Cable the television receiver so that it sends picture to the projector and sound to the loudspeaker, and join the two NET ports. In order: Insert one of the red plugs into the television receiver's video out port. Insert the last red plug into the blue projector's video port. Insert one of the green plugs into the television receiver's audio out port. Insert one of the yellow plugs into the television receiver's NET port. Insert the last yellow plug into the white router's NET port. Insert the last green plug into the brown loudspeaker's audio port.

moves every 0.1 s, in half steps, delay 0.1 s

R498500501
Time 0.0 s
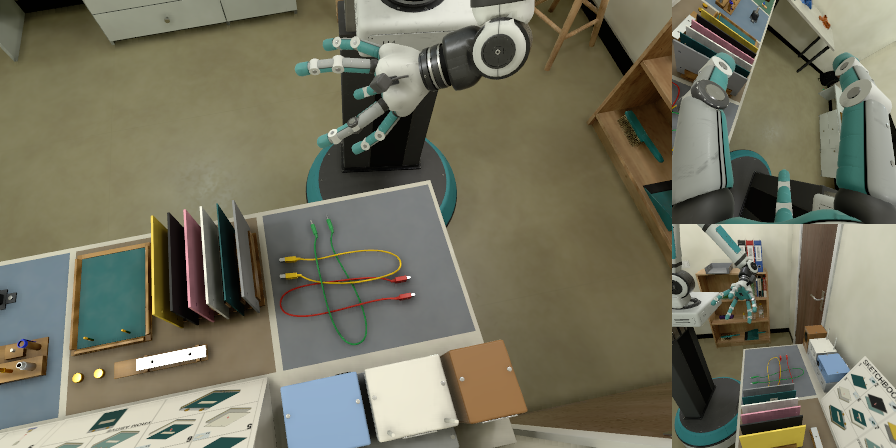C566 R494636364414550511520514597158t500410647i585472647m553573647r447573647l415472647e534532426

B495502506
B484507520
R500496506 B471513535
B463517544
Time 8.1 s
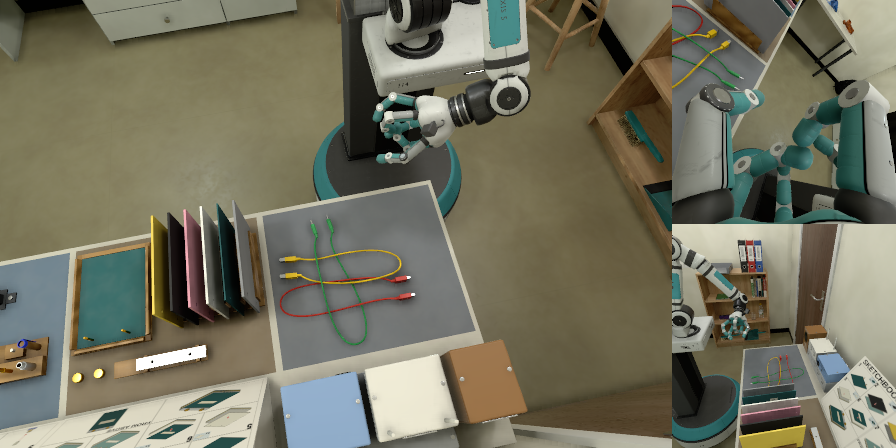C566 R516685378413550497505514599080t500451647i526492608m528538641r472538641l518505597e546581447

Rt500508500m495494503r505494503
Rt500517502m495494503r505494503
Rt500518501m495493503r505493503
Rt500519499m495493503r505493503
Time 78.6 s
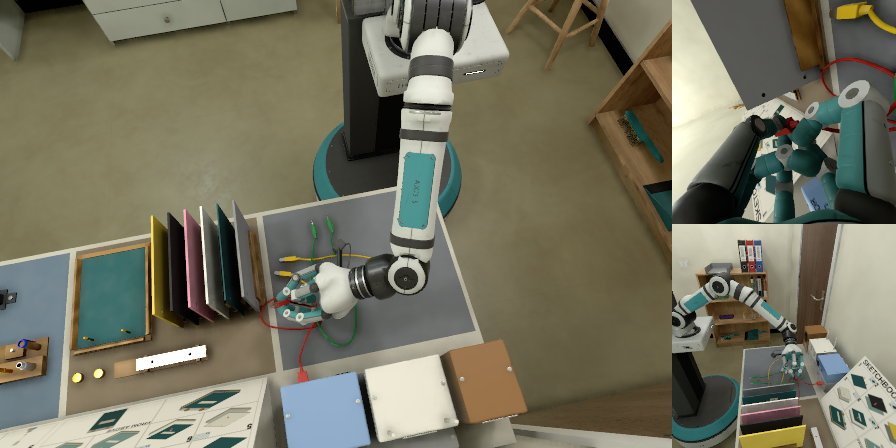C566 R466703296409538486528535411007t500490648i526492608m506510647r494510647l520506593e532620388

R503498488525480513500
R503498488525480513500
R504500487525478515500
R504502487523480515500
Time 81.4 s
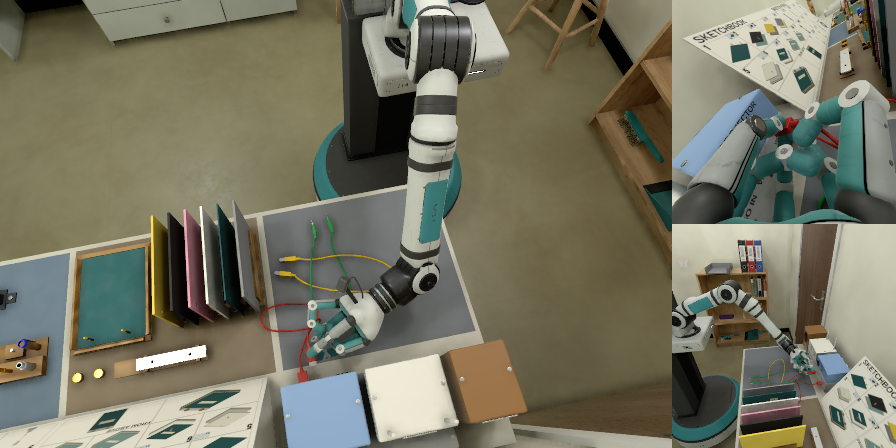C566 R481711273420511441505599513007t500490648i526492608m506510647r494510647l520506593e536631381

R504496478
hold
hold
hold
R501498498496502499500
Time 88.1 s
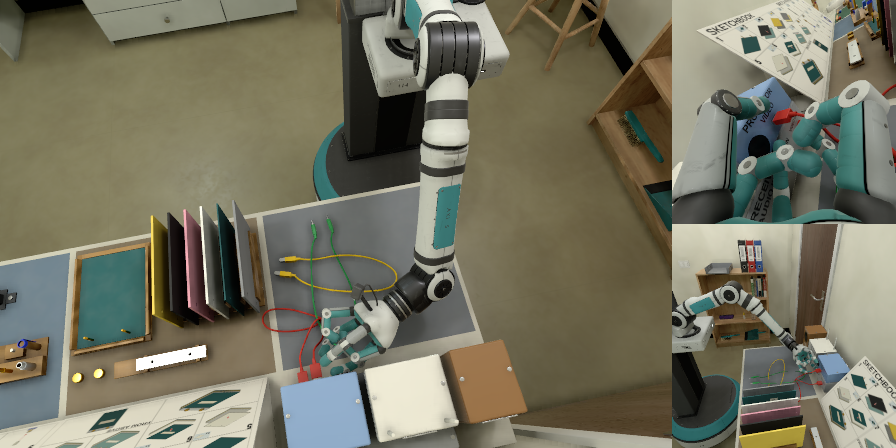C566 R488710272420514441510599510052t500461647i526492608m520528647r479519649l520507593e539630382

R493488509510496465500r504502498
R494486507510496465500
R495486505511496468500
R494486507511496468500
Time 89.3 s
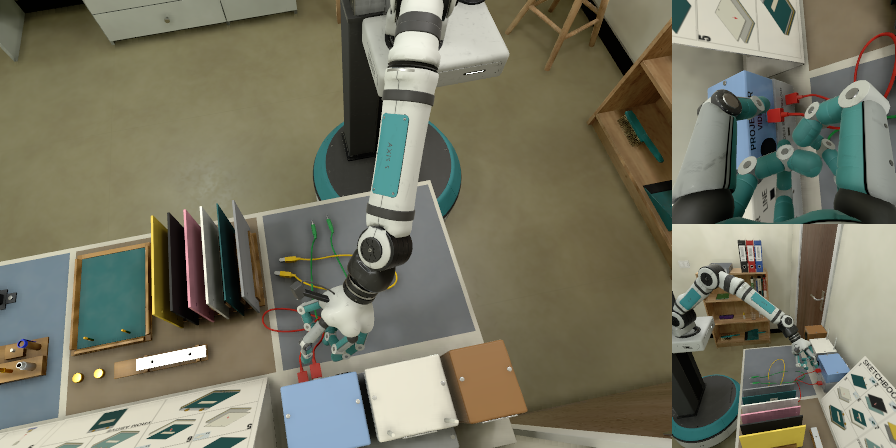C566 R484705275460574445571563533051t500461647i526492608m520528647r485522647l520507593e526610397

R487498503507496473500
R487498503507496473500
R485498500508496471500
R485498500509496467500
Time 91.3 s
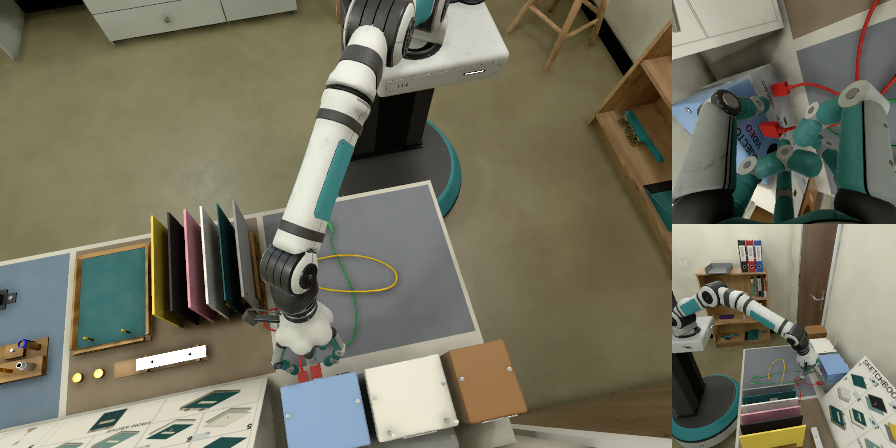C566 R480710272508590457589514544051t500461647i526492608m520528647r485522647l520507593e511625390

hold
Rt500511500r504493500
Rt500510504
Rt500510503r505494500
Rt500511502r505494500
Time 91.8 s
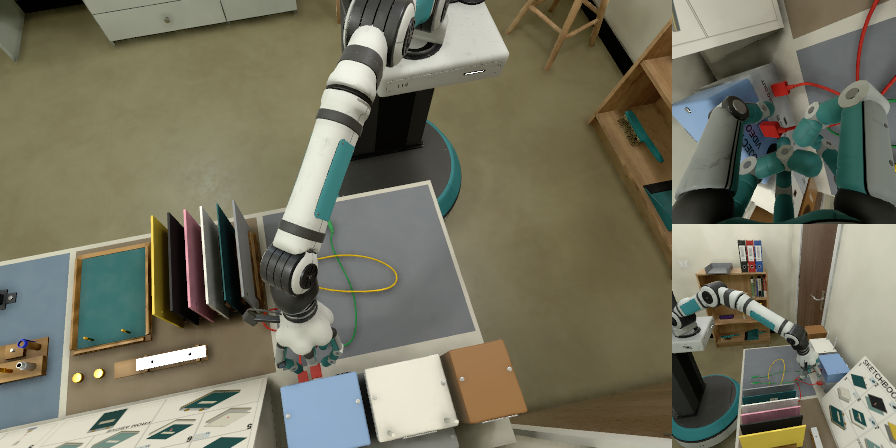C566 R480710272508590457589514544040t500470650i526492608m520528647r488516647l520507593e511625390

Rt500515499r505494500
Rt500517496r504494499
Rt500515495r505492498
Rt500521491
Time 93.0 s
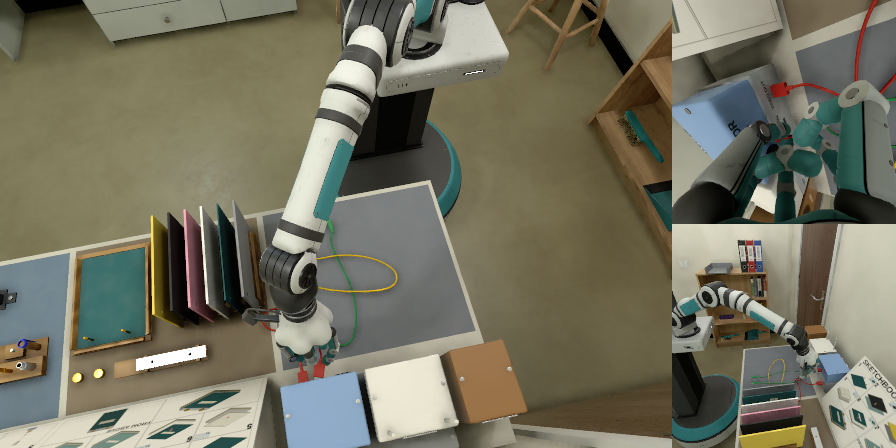C566 R479710272508590457589514544022t500500644i526492608m519529647r490520652l520507593e511625390

hold
R503494497499500504500
R504494493498500506500
R505492491499500498500
R505492489499500489500
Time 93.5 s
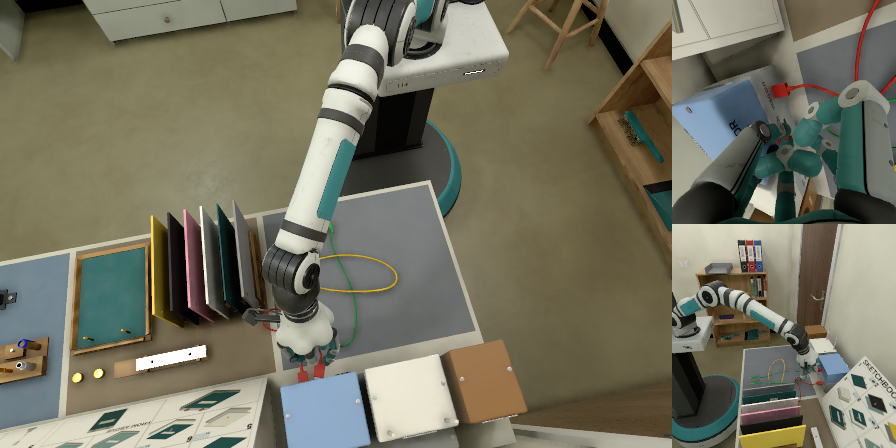C566 R479710272506590457588515544023t500501643i526492608m519529647r490520652l520507593e512624390

R506494487500500494500
R508494488497500503500
hold
Rt500489503
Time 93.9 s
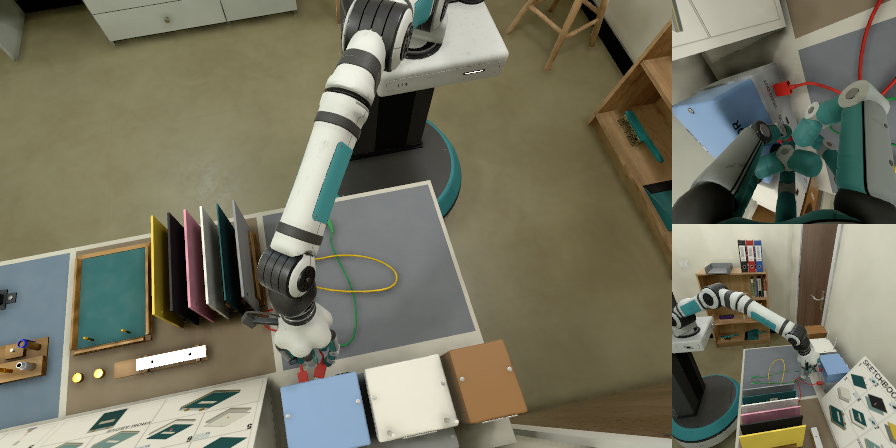C566 R479709271508590457589513544026t500502642i526492608m520530647r491523653l520507593e511626389

Rt500486504
Rt500486504
Rt500490501
Rt500502497m500499500
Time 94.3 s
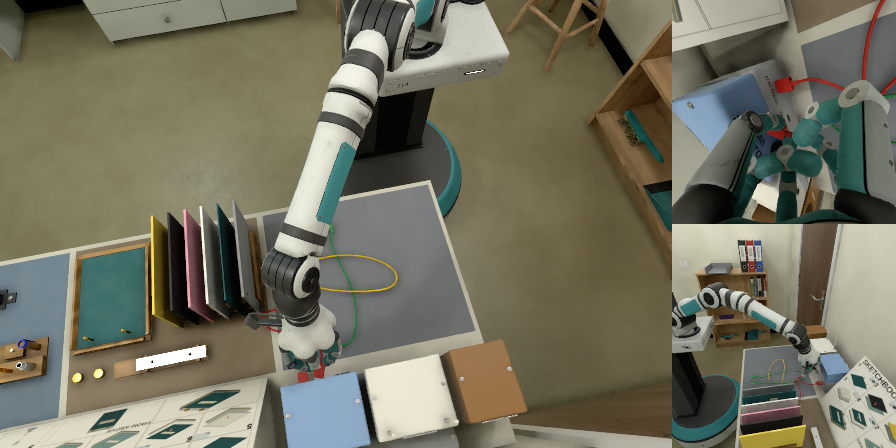C566 R481709270509590457588513545027t500486646i526492608m520529647r499516649l520507593e512626389

Rt500515491
hold
R499496498499502502500t500512498
R503496503t500511499
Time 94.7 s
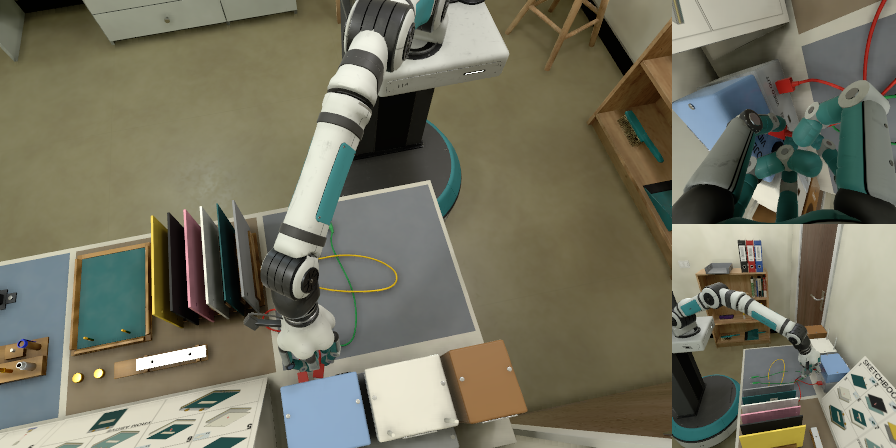C566 R481709270508590457589513545026t500490644i526492608m521528647r499518649l520507593e512626389

R505496504
Rt500517493
R504498499t500523486
Rt500518489
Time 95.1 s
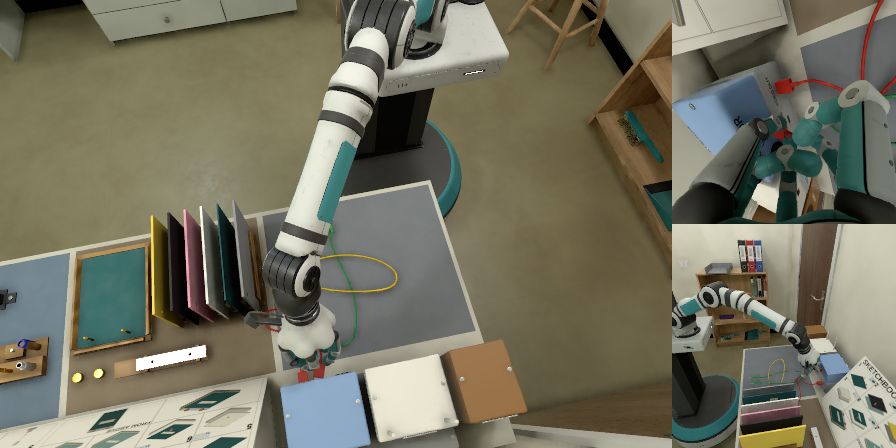C566 R480709270507590456589514544025t500493648i526492608m520528647r497520651l520507593e512625389

hold
hold
Rt500490505r485499500
Rt500481506r485499500
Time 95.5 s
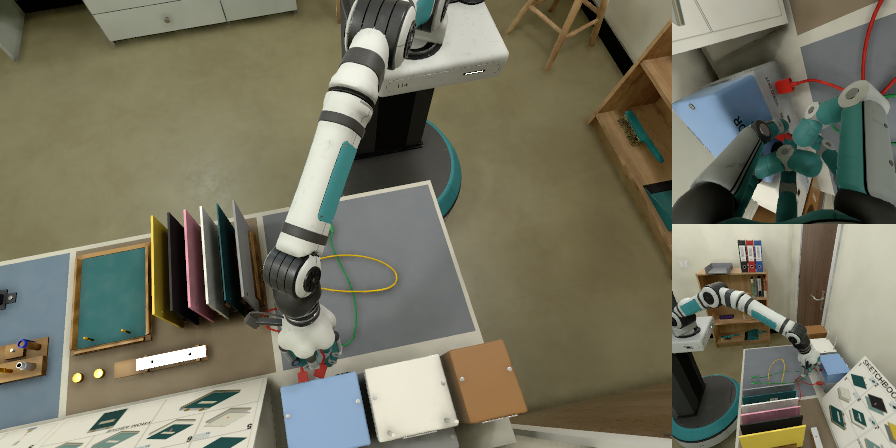C566 R481709270507590457589514544025t500496647i526492608m519529647r494522652l520507593e512625389

Rt500485503r485499500
Rt500485502r485499499
Rt500485501r493505499
Rt500485501r501505499
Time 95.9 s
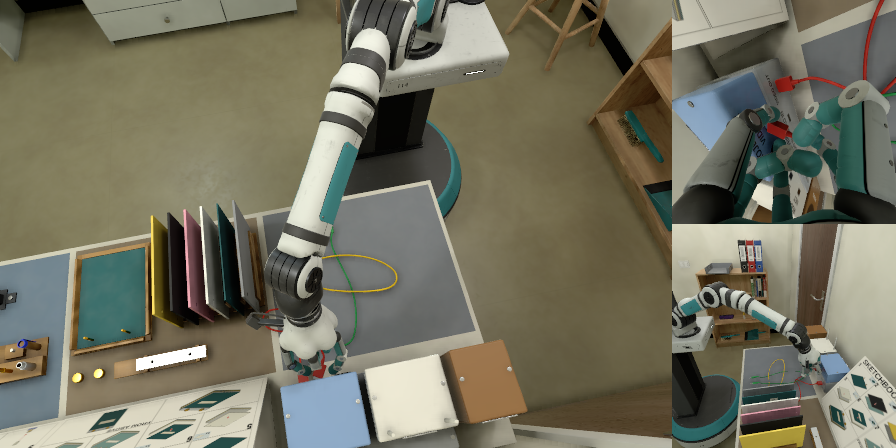C566 R481709270507590457589514544044t500476652i526492608m521529647r477520651l520507593e512625389

Rt500485500r507502498
Rt500488499r507499497
Rt500497497r505497497
Rt500504495r503498498
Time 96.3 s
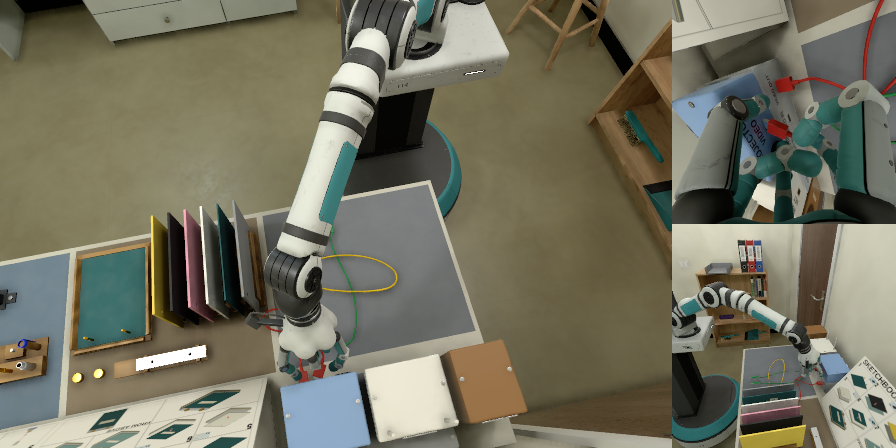C566 R481709270507590456589514544054t500458651i526492608m521529647r483523648l520507593e512625389

Rt500507496
Rt500504497
R499496502t500502499
R493490509
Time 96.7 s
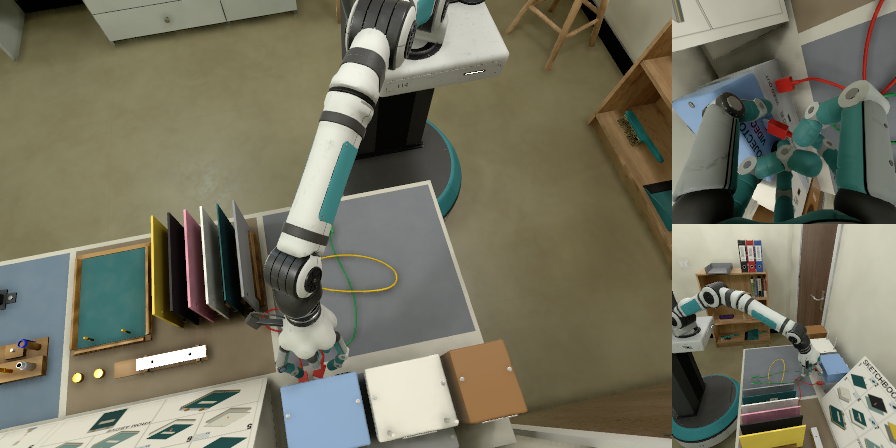C566 R481709270507590456589514544049t500465647i526492608m521529647r484522647l520507593e512625389

R487482515
R487478517
R489482516
R495490511
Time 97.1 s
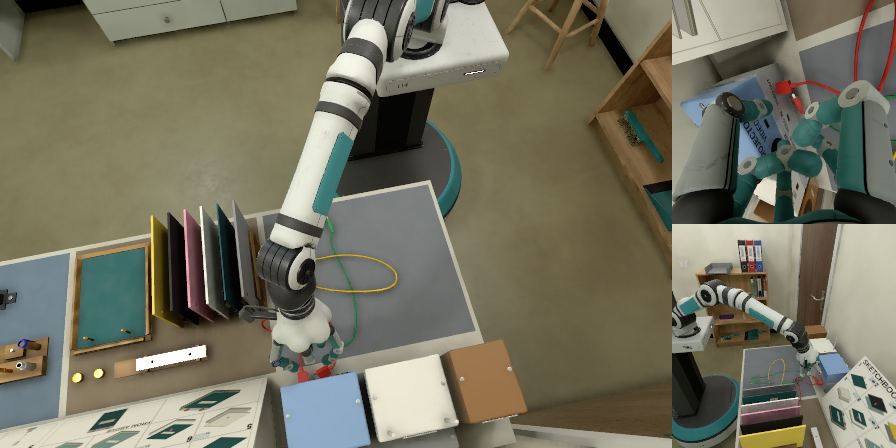C566 R479706273507590456589514544049t500465647i526492608m521528647r484522647l520507593e511623391

hold
hold
hold
hold
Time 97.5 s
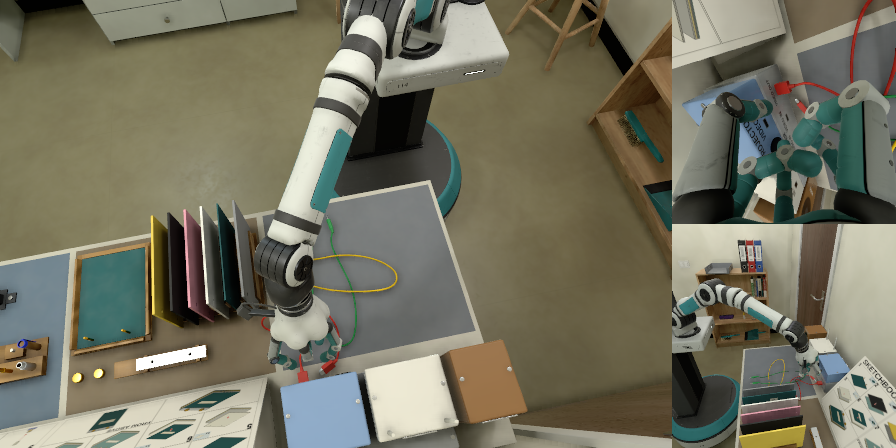C566 R478705273507590456589514544049t500465647i526492608m521528647r484522647l520507593e511622392

hold
R499500512499506498500
R498504522498514493500
R501506519499522489500
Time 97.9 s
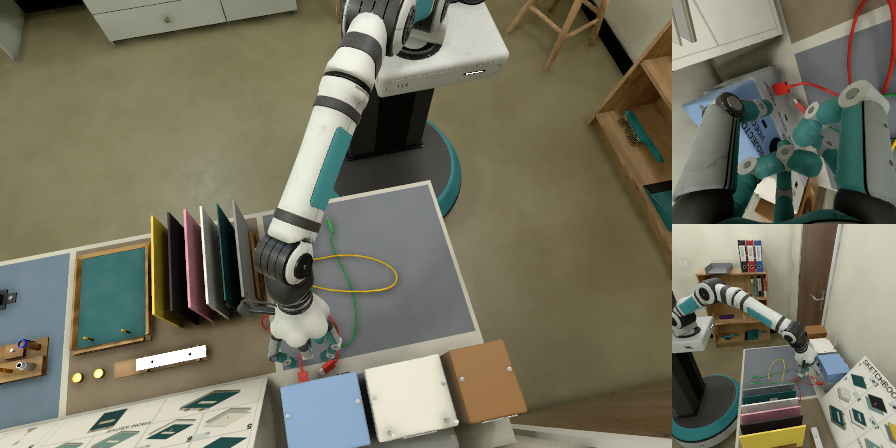C566 R478706275507589455591512539049t500465647i526492608m521528647r484522647l520507593e511620393

R504508507500528485500
R506512502498532485500
R506512500498534485500
R508510502498532485500
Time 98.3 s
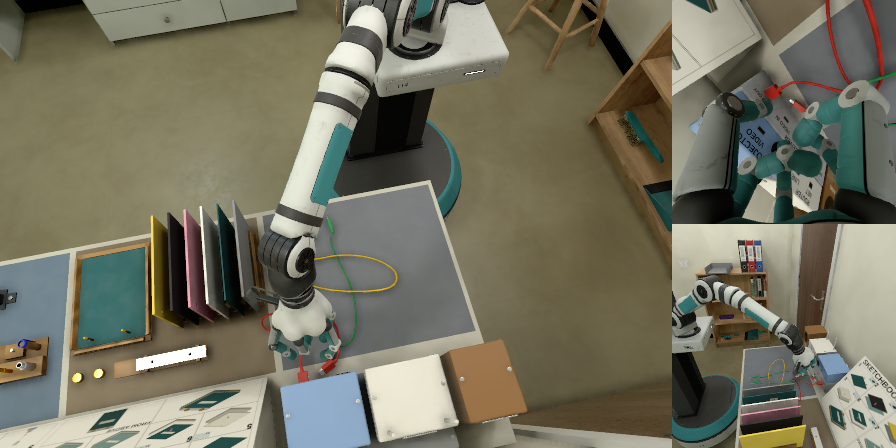C566 R479709276507588453599501516048t500465647i526492608m521528647r484522647l520507593e512618394

R506510502498532485500
R506512502498534485500
R506512502498534485500
R506510502498532485500
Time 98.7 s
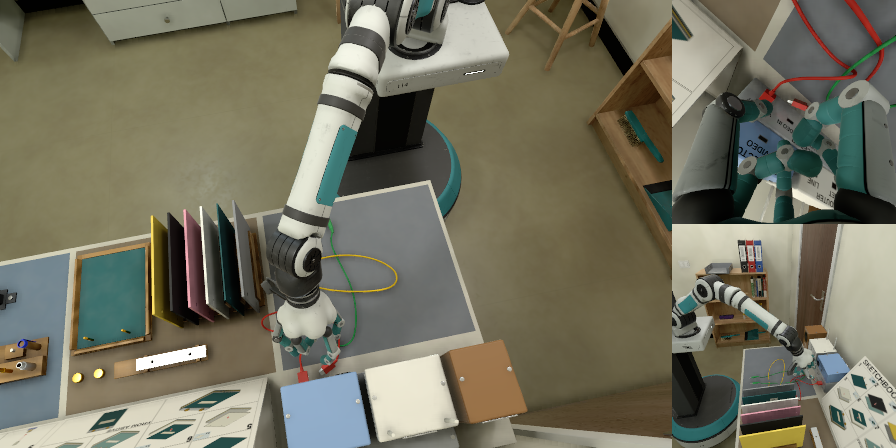C566 R480712276504587450599490491048t500465647i526492608m521528647r484522647l520507593e513618394

R506510502498532485500
R506510502498532485500
R506510502498532485500
R506510502498532485500
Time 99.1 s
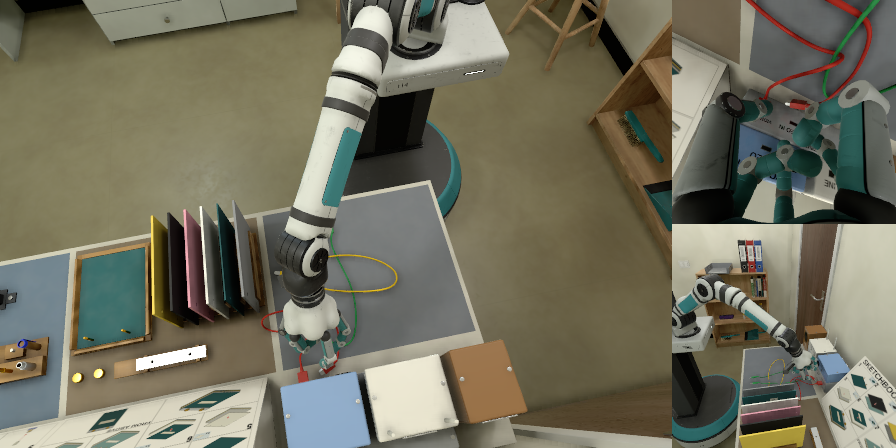C566 R481714276502586448592478467048t500465647i526492608m521528647r484522647l520507593e514617394

R506512502498534485500
R506512502498534485500
R506510502498532485500
R506512502498532485500
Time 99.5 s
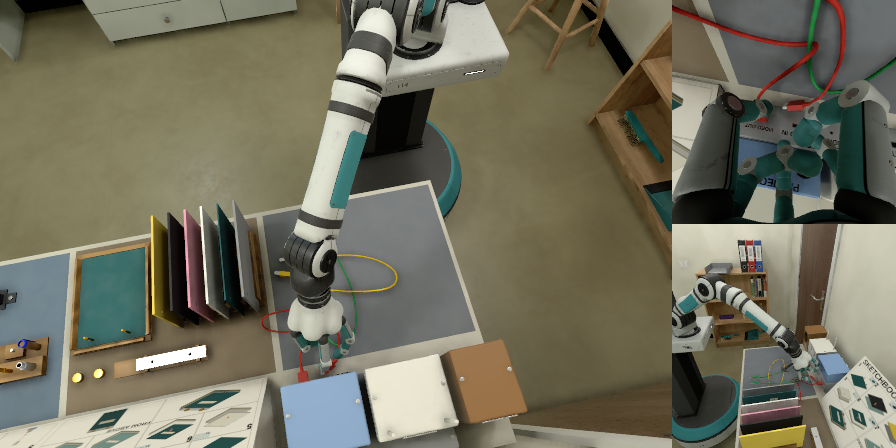C566 R482717275499585447577467445048t500465647i526492608m521528647r484522647l520507593e515617394

R506512502498532483500
R506510502498532485500
R506508502497530487500
R506506502497522489500
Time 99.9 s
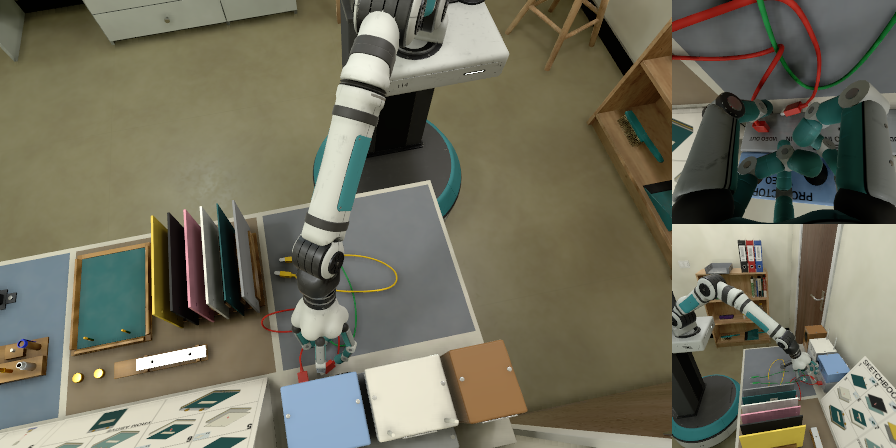C566 R483720275496584446557458429048t500465647i526492608m521528647r484522647l520507593e516618393

R504504501498516491500
R502502501
R499498502500502500500
R499498502
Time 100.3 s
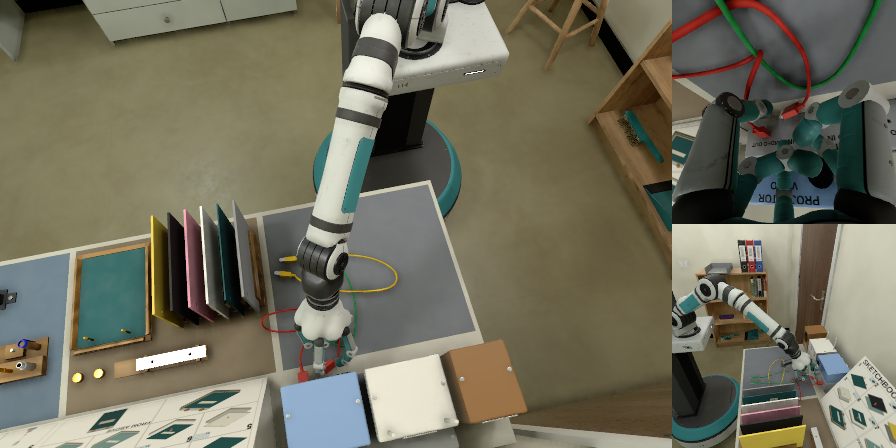C566 R483721275495584446550456426048t500465647i526492608m521528647r484522647l520507593e516618393

hold
Rt500510500m494491500r505492500
Rt500516500m495493501
Rm495493501r505493499
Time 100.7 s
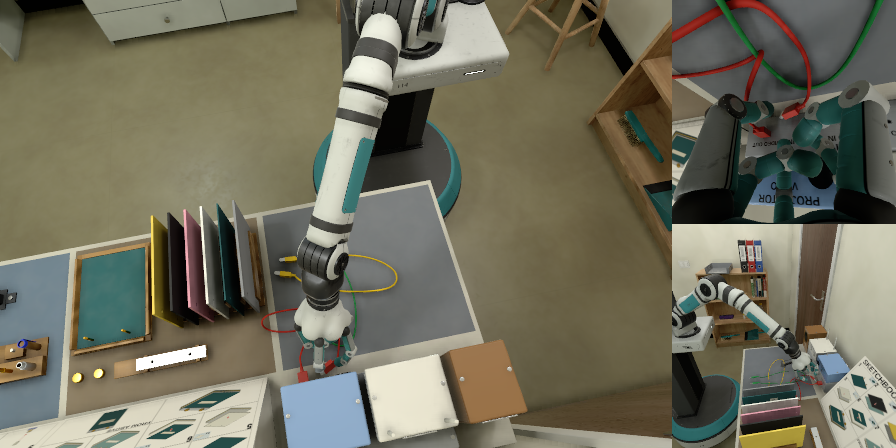C566 R483721275495584446550456426040t500471647i526492608m518525647r486519647l520507593e516618393

Rm494493500r503496499
Rm493491499
hold
hold
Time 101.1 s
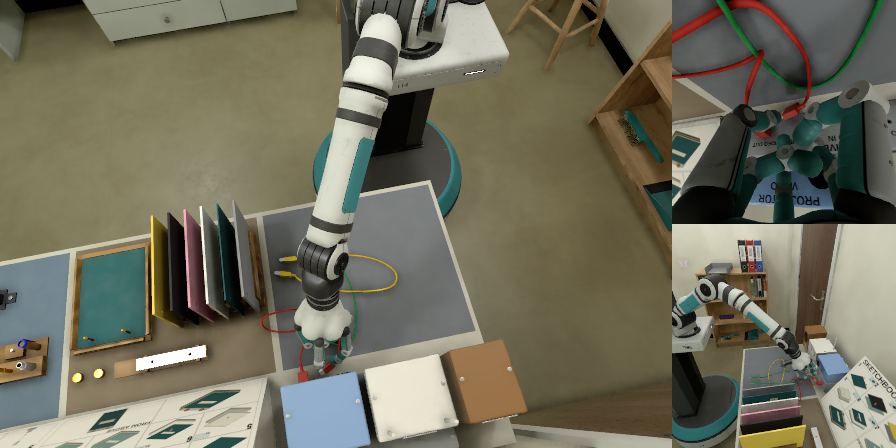C566 R483721275495584446550456426021t500481647i526492608m511516648r490513647l520507593e516618393

hold
hold
hold
R504510495500496500500
R507522489500492500500
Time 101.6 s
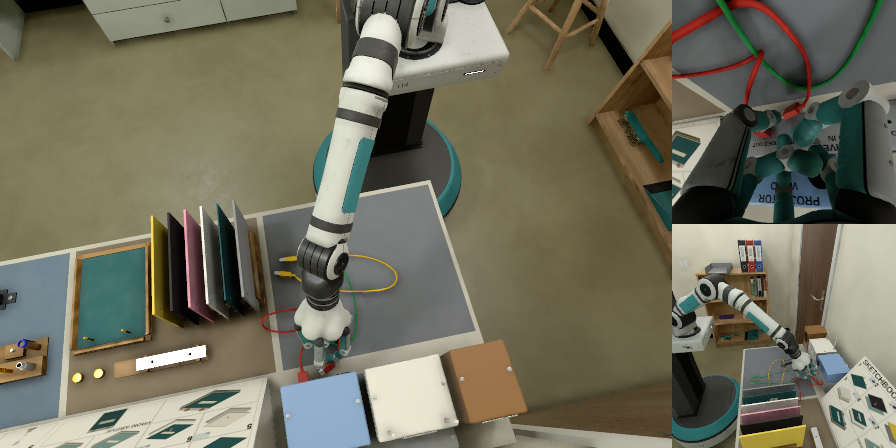C566 R484722275495584446551456426018t500481647i526492608m509513647r490513646l520507593e516619392

R510526488500492500500
R509520490
R510518492
R508512494
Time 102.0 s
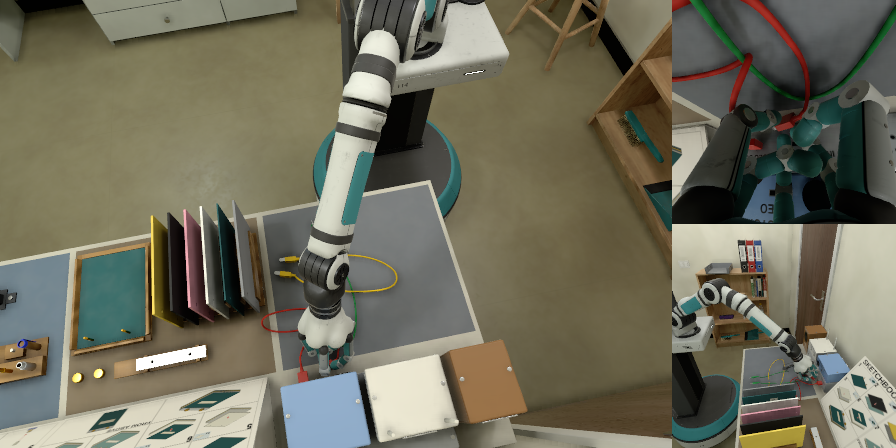C566 R486728272497584446554456428018t500481647i526492608m509513647r490513646l520507593e516623389

R505506497
hold
Rt500501500
hold
Rt500505500
R499498502t500507500
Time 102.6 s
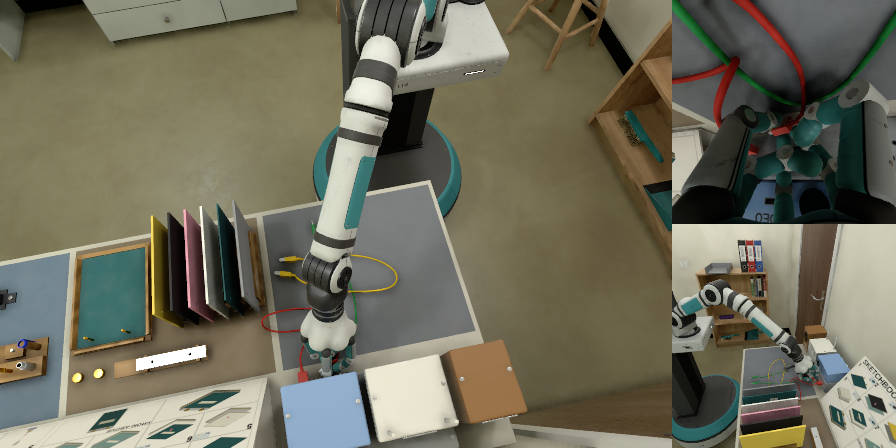C566 R486729271497584446554456428017t500484646i526492608m509513647r490513646l520507593e516624389

R499498502t500508500
Rt500501500
Rt500497500
Rt500493499r501499500
